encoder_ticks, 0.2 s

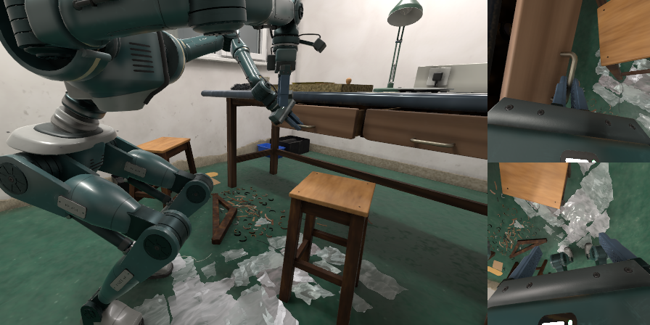R joints 94 10 -81 79 -88 101 -111, 481 6 739, 0 0 -100, 0 -100 0, 110. L joints -61 139 28 110 29 -46 52, 573 304 627, 75 16 -64, -49 -51 -70, 10. Torso joints 95. Camera 439 -648 768, -9 95 -31, 100 10 1
3112,2162,1131,2947,1042,3192,790,110,1359,3632,2361,3294,2374,1527,2641,10,95

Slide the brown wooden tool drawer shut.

3112,2164,1131,2950,1042,3191,791,110,1364,3640,2373,3354,2376,1479,2663,0,95
